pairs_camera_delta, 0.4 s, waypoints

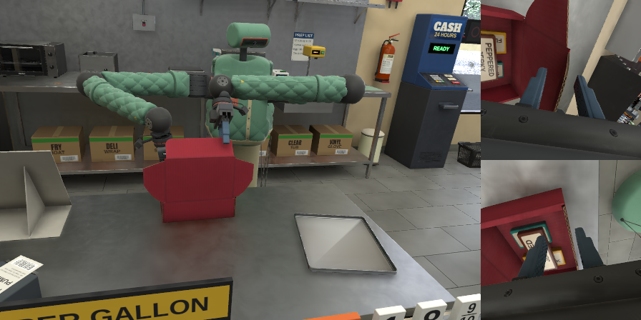R -254 54 1253, 10 90 41, -25 -38 89, 40. L -52 -56 1141, 7 95 -31, 25 -32 -91, 40. Base. Camera 1445, 6 -92 -38

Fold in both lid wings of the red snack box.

R: position x=-53 y=-51 z=-116 rotation rx=+2.1 ry=+3.6 rz=-8.8 | L: position x=+79 y=+25 z=+7 rotation rx=+17.5 ry=-0.7 rz=+18.8 | base forward=+0 left=+0 turn_left=-0.1
